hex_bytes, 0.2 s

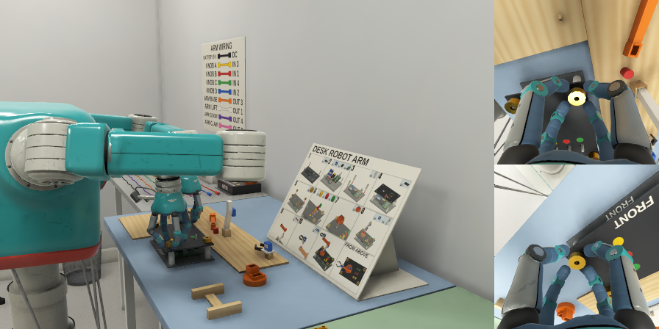R -186 391 1065, 0 100 0, 87 0 50, 30, tips 0 -22 123, 22 0 123, 0 22 123, -22 0 123. L -171 392 1259, 0 100 0, 55 0 83, 30, tips 0 22 123, 22 0 123, 0 -22 123, -22 0 123. Base. Camera 450, 0 19 98, 100 1 0

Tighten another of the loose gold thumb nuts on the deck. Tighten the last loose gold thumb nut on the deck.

8048097FE803805358D4B80081B7FF7E58008008007E18008218008007FF804801802800358D768007DF8007DF8008008008227FF81A800800800800800
